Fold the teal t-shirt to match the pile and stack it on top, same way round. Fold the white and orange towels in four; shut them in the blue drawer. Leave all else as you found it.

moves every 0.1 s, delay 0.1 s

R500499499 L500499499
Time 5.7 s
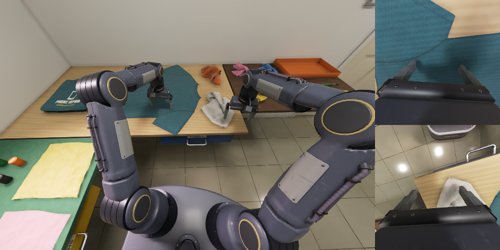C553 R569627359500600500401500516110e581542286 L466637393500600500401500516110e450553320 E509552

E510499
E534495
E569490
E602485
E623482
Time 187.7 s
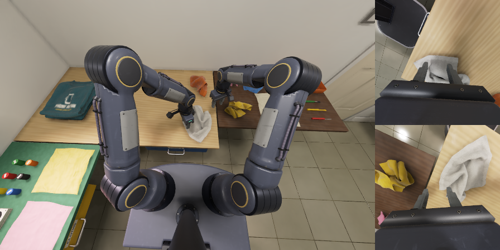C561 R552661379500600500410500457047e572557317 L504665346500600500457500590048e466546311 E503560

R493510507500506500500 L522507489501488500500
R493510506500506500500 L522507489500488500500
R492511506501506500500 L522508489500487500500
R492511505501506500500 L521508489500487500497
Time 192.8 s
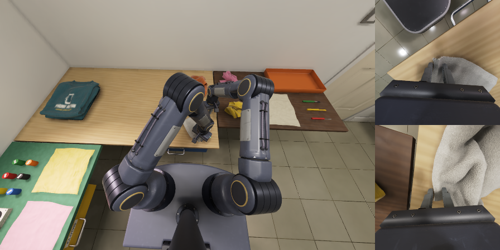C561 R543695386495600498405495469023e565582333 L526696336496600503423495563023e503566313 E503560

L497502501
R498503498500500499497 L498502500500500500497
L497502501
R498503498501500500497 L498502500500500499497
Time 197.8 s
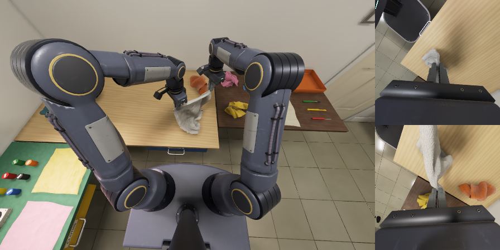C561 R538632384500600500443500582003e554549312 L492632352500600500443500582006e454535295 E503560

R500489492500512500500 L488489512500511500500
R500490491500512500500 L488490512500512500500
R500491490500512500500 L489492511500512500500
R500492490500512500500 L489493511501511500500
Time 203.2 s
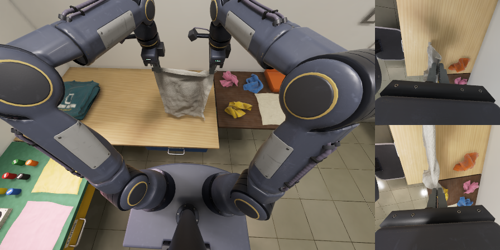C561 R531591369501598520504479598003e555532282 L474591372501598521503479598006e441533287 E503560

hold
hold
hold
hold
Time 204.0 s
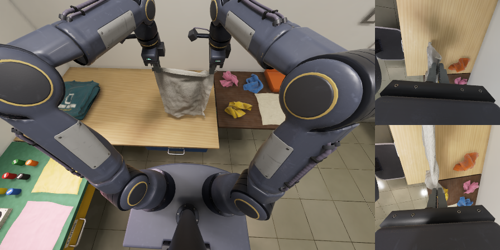C561 R531591369501598520504480598003e555532282 L474591372501598521503479598006e441533288 E503560

hold
hold
hold
hold
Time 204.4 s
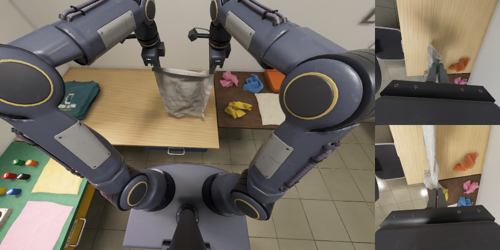C561 R531591369501598520504480598003e555532282 L474591372501598521503479598006e441533288 E503560

hold
hold
hold
hold
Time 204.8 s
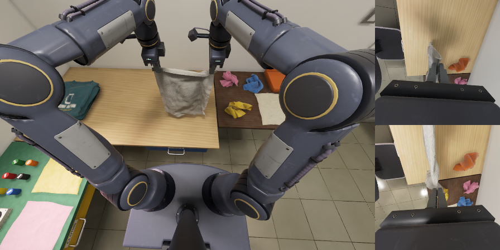C561 R531591369501598520504480598003e555532282 L474591372501598521503479598006e441533288 E503560

hold
hold
hold
hold
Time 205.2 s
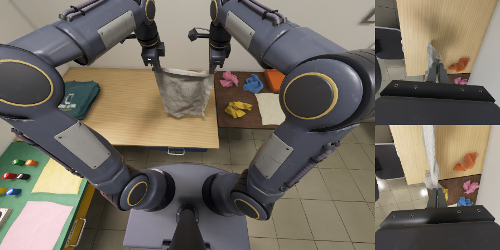C561 R531591369501598520504480598003e555532282 L474591372501598521503479598006e441533288 E503560

hold
hold
hold
hold
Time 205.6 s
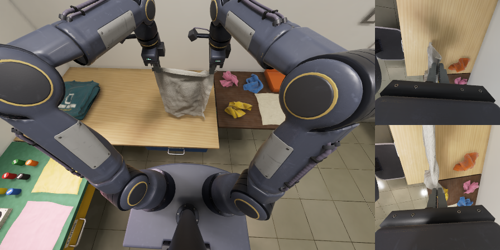C561 R531591369501598520504480598003e555532282 L474591372501598521503479598006e441533288 E503560

hold
hold
hold
hold
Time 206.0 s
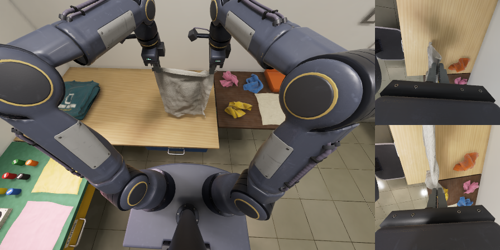C561 R531591369501598520504480598003e555532282 L474591372501598521503479598006e441533288 E503560

hold
hold
hold
hold
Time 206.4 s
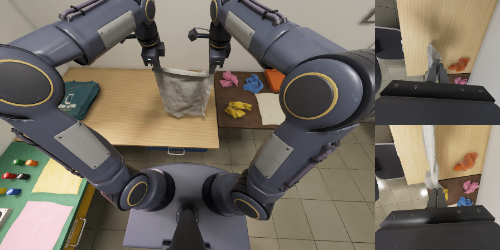C561 R531591369501598520504480598003e555532282 L474591372501598521503479598006e441533288 E503560

hold
hold
hold
hold
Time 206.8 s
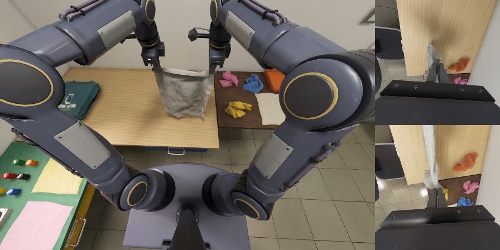C561 R531591369501598520504480598003e555532282 L474591372501598521503479598006e441533288 E503560

hold
hold
hold
hold
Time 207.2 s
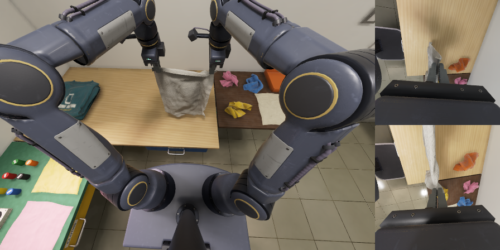C561 R531591369501598520504480598003e555532282 L474591372501598521503479598006e441533288 E503560

hold
R496501483 L496501483
R492502467499500500500 L492502467499500500500
R490502459 L489502459
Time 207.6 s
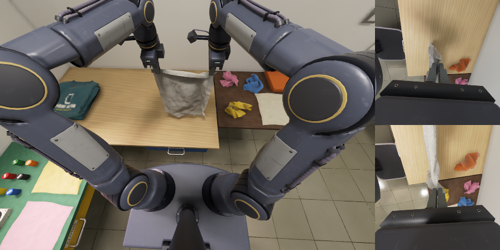C561 R530592365501598520504480598003e555531280 L473592367501598521503479598006e440533285 E503560

R492503462499500500500 L490504462498501500500
R492506466498500500500 L491507466
R493507468 L492507468498500501500
R494508470498500500500 L492507470
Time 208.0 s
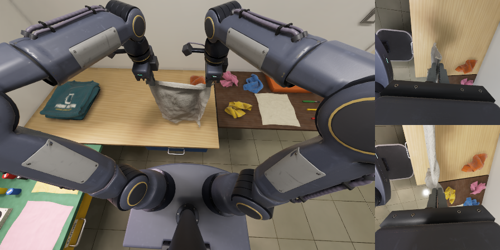C561 R527594351501598518504482598003e561529271 L469594353501598519504481598006e434531273 E503560

R494509472 L493508472498500500500
R495509476499500500500 L494509476
R495509479499500500500 L494510479498500500500
R496510482498500500500 L495510482
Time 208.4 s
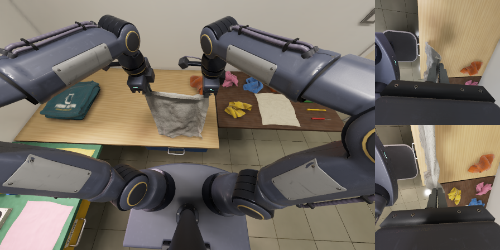C561 R524598340500599517504483599003e565528266 L466598343501599517504483598006e430532265 E503560

R497511485 L496510486
R499511490499500500500 L498511490499500501500
R500511493499500500500 L498511493498500501500
R500513496498501500500 L499513496497500500500
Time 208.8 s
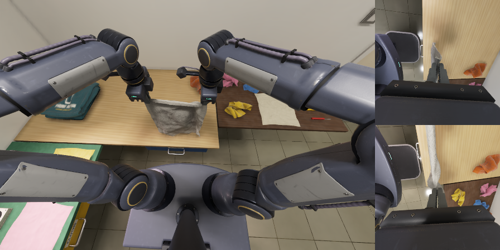C561 R523602335500599515503485599003e567528264 L465603337500599515504485599006e428532261 E503560

R500515498498500500500 L500514499
R501517499497500500500 L500516499498500500500
R502517499 L499518499498500501500
R501518499498500500500 L500518499497500501500
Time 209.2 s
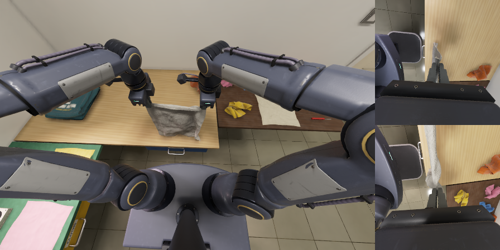C561 R523609335500599511504489599003e565528266 L465609337501599512504488599006e429532262 E503560

R501519499497500500500 L500518499497500500500
R501518502497500500500 L500517502498500500500
R502517505497500500500 L500517505498500500500
R502516510497500500500 L500516510497500500500
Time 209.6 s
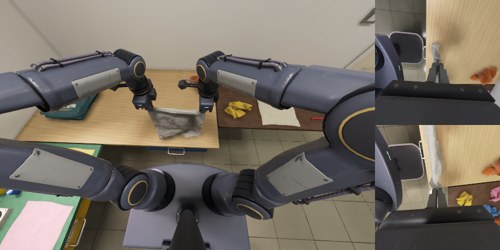C561 R523617336500600508504492600003e562528269 L465617338500600508504492600006e431532267 E503560

R502515515497500500500 L500515515497500500500
R502515519497500500500 L500515519497500501500
R502516522497500499500 L501516522497500501500
R502516523497500499500 L501515523498500500500
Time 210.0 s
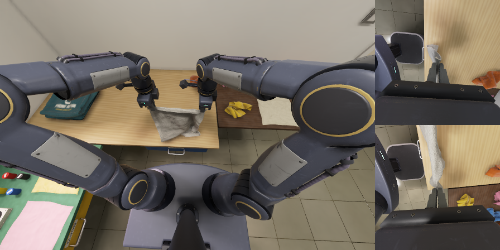C561 R523624342500600503504497600003e556530277 L465624345500600503504497600006e434532277 E503560

R502516523498500500500 L501516523498500500500e514506530
R502516522 L501516522
R503517523500500500500 L502516523
R502517525 L501516525
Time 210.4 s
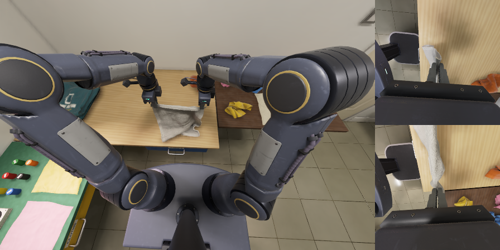C561 R524631352500600500504500600003e550534287 L465631354500600500504500600006e439534289 E503560

R502517526 L501517526
R502518527 L501518527
R502518528 L501518528
R502517528 L501517527
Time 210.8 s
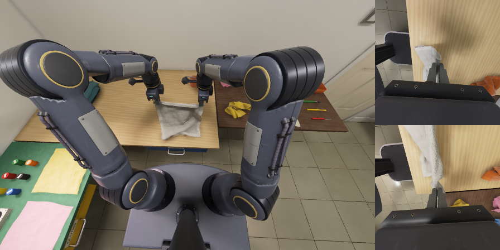C561 R524638363500600500504500600003e546539297 L466638365500600500504500600006e442539300 E503560

R502517528 L501517527
R503517527 L502516527500500500500
R502517526 L501516527
R502517525501500500500 L501516526501500500500
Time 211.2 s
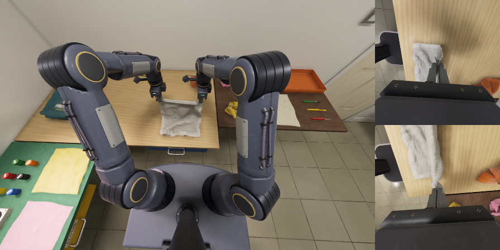C561 R525647375500600500504500600003e543549309 L466647378500600500504500600006e446548313 E503560

R502516524502500500500 L501516524503500500500
R502515524503500500500 L501515523
R502515524503500499500 L501514524503500500500
R502515523503500499500 L501514523503500500500
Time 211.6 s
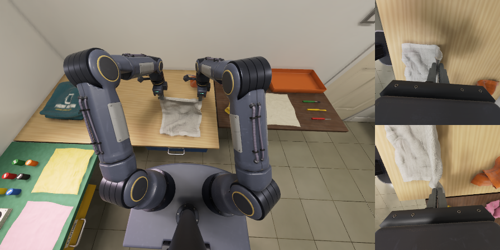C561 R525653384500600502504498600003e542555315 L466653386500600502504498600006e448553319 E503560

R503515522503500500500 L501514523504500500500
R502514522503500500500 L501514522
R502514522503500499500 L501514522503500500500
R502514522503500499500 L501514522503499500500
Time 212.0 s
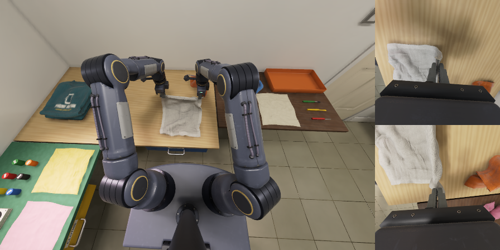C561 R525659393500600506504494600003e540563321 L467659396501600505504495600006e449560325 E503560

R503513520503500500500 L501513520503499500500
R502507512 L501507512
R501502505 L500502505
hold
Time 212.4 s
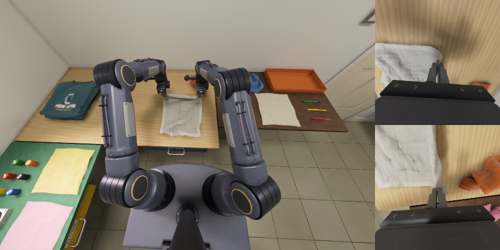C561 R525664400500600508504492600003e540570325 L467664402501600508503492600006e451567330 E503560

L500498499
hold
hold
hold
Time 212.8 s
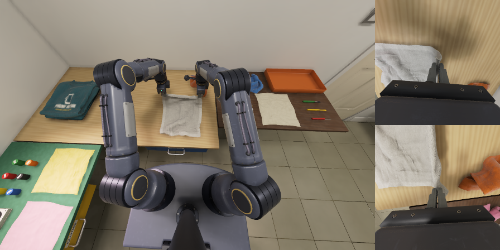C561 R525664400500600509504491600003e540571326 L467664402501600508503492600006e451567330 E503560

hold
hold
hold
hold
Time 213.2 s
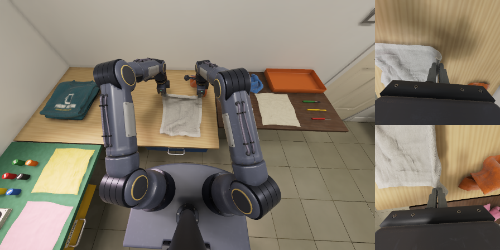C561 R525664400500600509504491600003e540571326 L467664403501600508503492600006e451567330 E503560

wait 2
Le511499500
Le519498499
Le522498499
Le521499499
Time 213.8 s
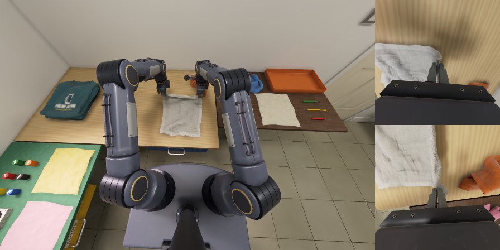C561 R525664400500600509504491600003e540571326 L467664403501600508503492600006e457566330 E503560

Le520500499
R501498497501500499500 L500498498501500501500e517499498
R501494494502500499500 L500494494503500501500e510492494
R500491491504500500500 L499491491504500500500e503486490
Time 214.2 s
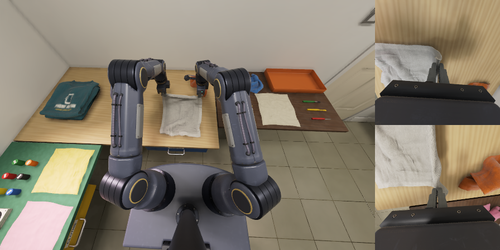C561 R525664400500600509504491600003e539570325 L467664402500600509503491600006e462565329 E503560

R500491489505500500500 L498490489505500500500
R500492488505500499500 L499492488505500500500
R501494488504500499500 L500494488504500500500
R500495488504500500500 L500495489504500500500
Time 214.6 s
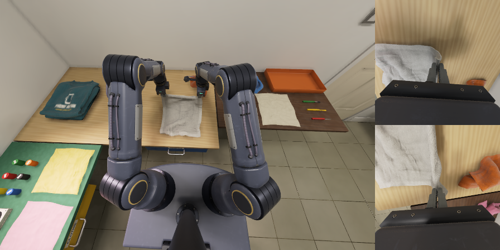C561 R525661396501599515504485599003e539563321 L467661399501599515503485599006e463559324 E503560

R500495488504500500500 L499495488504500500500
R500496487505500499500 L499496487504500500500
R501498487505500499500 L499497487505500500500
R500499487505500500500 L500499487505500500500
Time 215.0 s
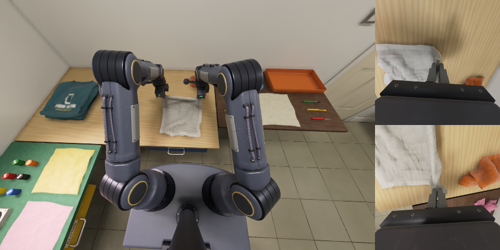C561 R525659391501598522504478598003e538556315 L467659394501598522503478598006e462552319 E503560

R500500487505500500500 L499500487505500500500
R500501487506500499500 L499501487506500500500
R500503486506500499500 L499503486506500500500
R500505485506500499500 L499505485506500500500
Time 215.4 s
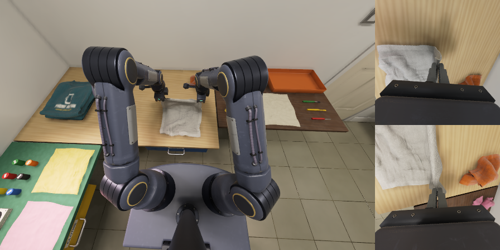C561 R525660386501596529504471596003e536552310 L466660388501596529503471596006e461548314 E503560

R501506485506500500500 L500506485506500500500
R501507485506500500500 L500507485506500500500
R500507485506500499500 L499507485506500500500
R500508486506500499500 L499507486506500500500
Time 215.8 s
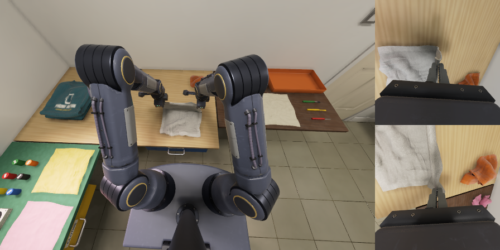C561 R525662381501593536504464593003e534550307 L466662383501593536503464593006e462546312 E503560

R500509485506500499500 L499508485506500500500
R500509486506500500500 L500509486506500500500
R499510485506500500500 L499510485506500500500
R500511486506500500500 L499511486506500500500
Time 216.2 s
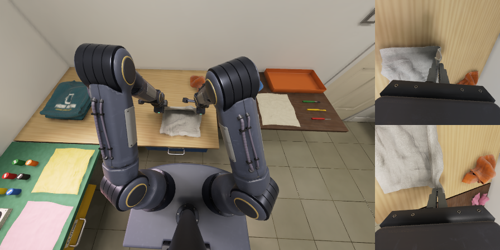C561 R525666376502590544503456590003e529549304 L466666378502590544503456590006e463546312 E503560

R500512485506500499500 L499512485506500500500
R500513485506500499500 L499512486505500500500
R499513485506500499500 L499512486505500500500
R500513486506501500500 L499513486506500500500
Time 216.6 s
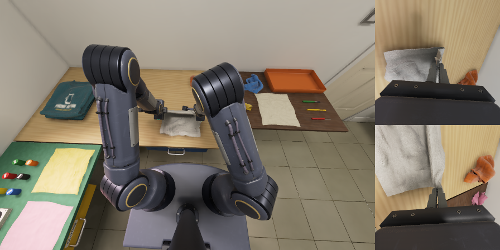C561 R524671370502586551503449586003e521552301 L466671372502586551503449586006e465547313 E503560

R500512487506500500500 L499513486506500500500
R500513486506500500500e475516495 L499513486506500500500e501513513
R499512487506500499500 L499511487506500500500e500513513
R499510488505500499500 L498510487505500500500e503513512
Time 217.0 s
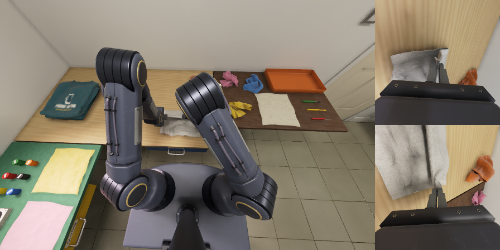C561 R524677364502581559503441581003e508559299 L465677366502581559503441581006e467553319 E503560

R500509488504500500500 L499510487504499499500
R501510488504500500500 L500509488504499499500
R500509489504500500500 L500509488504500500500
R500509489504500500500 L499509488504500501500
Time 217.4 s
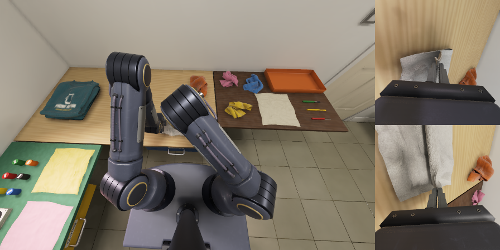C561 R524681360502578563503437578003e503564297 L465681362503577563502437577006e468557323 E503560

R500509489504499500500 L499509488503499500500
R500509489503499499500 L500508489503499500500
R500508490503500499500 L500508489503499500500
R500507491504500500500 L500508489504500500500
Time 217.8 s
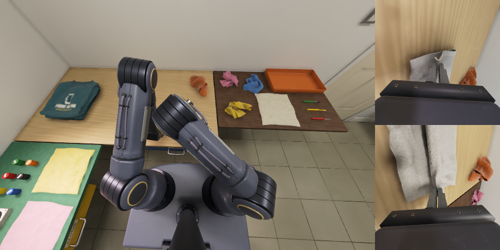C561 R523685356502574567502433574003e497570296 L465685358502574567502433574006e471564327 E503560

R500508490504500500500 L499507489504500500500
R500506492503499500500 L499506491503500500500
R501503495
R501500498501500500500
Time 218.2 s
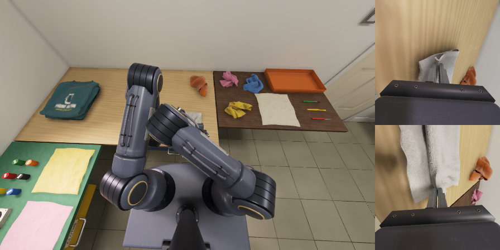C561 R523688352502571570501430571003e492576294 L464688354502571570502430571006e473571331 E503560

hold
hold
R501503495499501500500 L501502497
R501505490499502500500e494505494 L501505496499502500500
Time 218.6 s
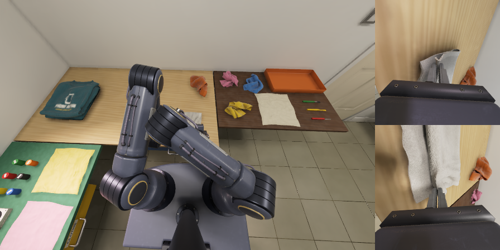C561 R523688352501571571501429571003e492576294 L464688353502571571502429571006e473572332 E503560

R502506488499503500500e492506492 L501506495498503500500
R501504489499503500500 L501504496498503500500
R501503492498503500500 L501502497499503501500
R501501494498503500513 L500501498499502501510
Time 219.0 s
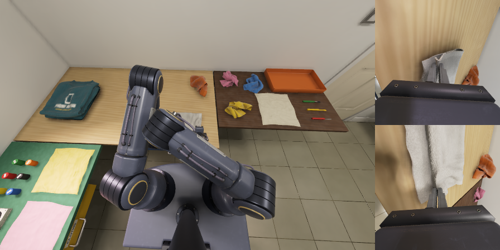C561 R523690348504572569504431572003e490578292 L465690352504572569504431572006e473573333 E503560

R500500496 L500500498
R501499497500501500527 L501499498500501500524
R501498498 L501498497
R501497498500500500500 L500497497500500500500
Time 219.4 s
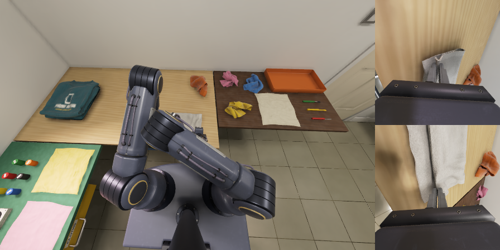C561 R524690346506573568506432573012e489577290 L465690351506573568506432573008e472573333 E503560

R500498498499500500500 L500497498499500500500
R500499497498500500500 L501499497498500500500
R500499495497500500500 L501499495497500500500
R500499492496500501500 L500499492495499500500
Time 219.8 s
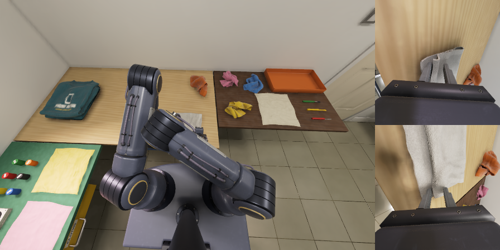C561 R523690346506574567506433574030e490576290 L465690351506574567506432574030e472572332 E503560

R500498490495499501500 L500498490495499501500
R500498488495499500500 L500499488495500501500
R500498487495500500500 L500498487495500500500
R500498488495500501503 L500497487495500500503
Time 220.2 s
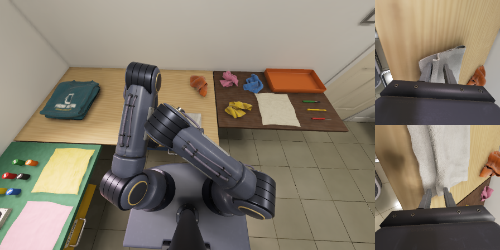C561 R523689342505578562506438578030e493571291 L465690347505578562506438578030e472569330 E503560

R500497490495500501500 L500497488495500501503
R501497492495500500500 L500497490495500501500
R500496495494500500500 L500496493494499500500
R501494497492499501500 L500494495492499500500
